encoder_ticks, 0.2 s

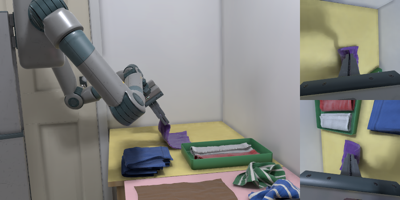R joints 31 23 -64 116 8 -95 -11, 556 -72 893, 55 -1 -84, -82 22 -53, 3. L joints 15 14 -26 112 12 -87 -74, 611 135 892, 51 -14 -85, 82 -22 53, 4. Torso joints 865. Base. Camera -20 -1510 1267, 33 93 -17, 94 -34 -5
2402,2305,1322,3368,2134,965,1921,3,2217,2209,1755,3317,2186,1064,1206,4,865,0,0,2048

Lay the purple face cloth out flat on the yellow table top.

2375,2299,1299,3368,2093,965,1939,0,2176,2223,1753,3333,2175,1094,1211,6,865,0,0,2048
